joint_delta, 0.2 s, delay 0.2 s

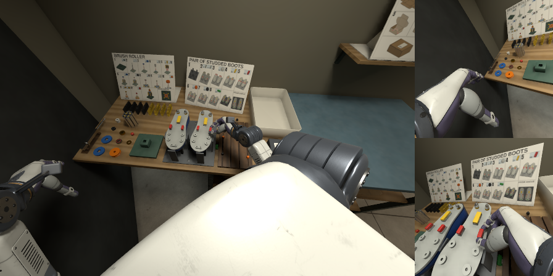R joints -26 13 24 129 31 -48 53, 434 -346 131, 57 50 -65, 67 -74 2, 11, tips 15 28 124, 15 63 126, 6 45 62, -10 43 56, -22 41 51. L joints 19 18 -10 135 12 -102 28, 497 197 253, 18 -9 -98, -98 -8 -18, 96, tips 15 12 123, 21 -106 124, 4 -106 125, -13 -107 122, -28 -104 102. Torso joints 818. Base. Head -40 54. Camera 106 -47 671, 45 -37 -81, -64 -77 0

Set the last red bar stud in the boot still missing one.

R526509486527428413514489t501515496i502485495m500500500r500500500l500500500
